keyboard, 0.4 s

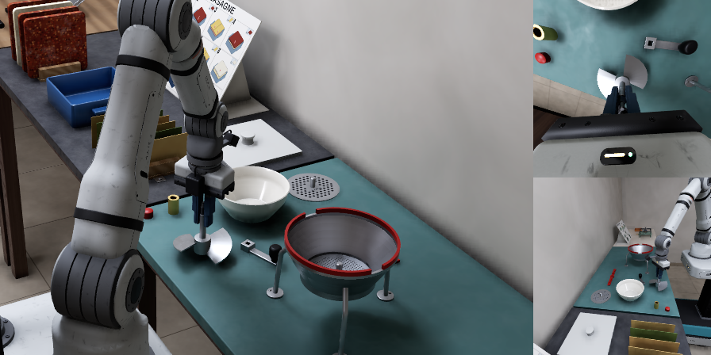R -75 967 1498, 0 100 0, 88 0 -48, 12. Camera 1880, 3 50 87, 100 -5 0

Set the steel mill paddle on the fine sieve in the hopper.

> d19 r82 s13 x12
